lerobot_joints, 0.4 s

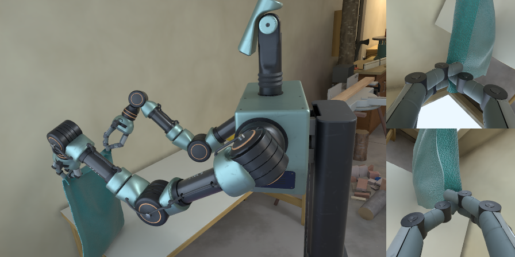R joints 49 -7 89 15 -102 10, 693 -111 431, 53 37 -77, 84 -9 54, 0, tips 0 5 141, 12 -1 144, -12 16 145. L joints 54 -6 78 18 -98 7, 721 106 435, 50 -39 -77, -85 -4 -53, 0, tips 0 5 144, 12 8 142, -12 -7 145. Torso joints 840. Base. Camera 32 798 876, 29 -89 -35, -96 -27 -10
{"right_j1.pos": 48.7, "right_j2.pos": -6.5, "right_j3.pos": 88.5, "right_j4.pos": 15.5, "right_j5.pos": -101.6, "right_j6.pos": 10.2, "right_grip.pos": 0, "right_thumb_x.pos": 0.0, "right_thumb_y.pos": 4.7, "right_thumb_z.pos": 141.3, "right_index_x.pos": 11.5, "right_index_y.pos": -1.1, "right_index_z.pos": 144.0, "right_middle_x.pos": -11.5, "right_middle_y.pos": 16.3, "right_middle_z.pos": 145.2, "left_j1.pos": 54.1, "left_j2.pos": -5.7, "left_j3.pos": 78.5, "left_j4.pos": 17.6, "left_j5.pos": -98.2, "left_j6.pos": 7.1, "left_grip.pos": 0, "left_thumb_x.pos": 0.0, "left_thumb_y.pos": 4.8, "left_thumb_z.pos": 143.9, "left_index_x.pos": 11.5, "left_index_y.pos": 7.9, "left_index_z.pos": 141.6, "left_middle_x.pos": -11.5, "left_middle_y.pos": -7.4, "left_middle_z.pos": 145.2, "t1.pos": 840.1, "forward.pos": 0.0, "left.pos": 0.0, "turn_left.pos": 0.0}

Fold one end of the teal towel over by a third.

{"right_j1.pos": 54.9, "right_j2.pos": -6.8, "right_j3.pos": 83.8, "right_j4.pos": 15.1, "right_j5.pos": -98.8, "right_j6.pos": 9.5, "right_grip.pos": 0, "right_thumb_x.pos": 0.0, "right_thumb_y.pos": 26.4, "right_thumb_z.pos": 124.9, "right_index_x.pos": 11.5, "right_index_y.pos": -20.2, "right_index_z.pos": 131.8, "right_middle_x.pos": -11.5, "right_middle_y.pos": -5.5, "right_middle_z.pos": 135.8, "left_j1.pos": 57.7, "left_j2.pos": -5.4, "left_j3.pos": 79.2, "left_j4.pos": 16.8, "left_j5.pos": -97.6, "left_j6.pos": 8.9, "left_grip.pos": 0, "left_thumb_x.pos": 0.0, "left_thumb_y.pos": -23.1, "left_thumb_z.pos": 124.8, "left_index_x.pos": 11.5, "left_index_y.pos": 21.7, "left_index_z.pos": 132.3, "left_middle_x.pos": -11.5, "left_middle_y.pos": 15.1, "left_middle_z.pos": 133.5, "t1.pos": 840.0, "forward.pos": 0.0, "left.pos": 0.0, "turn_left.pos": 0.0}
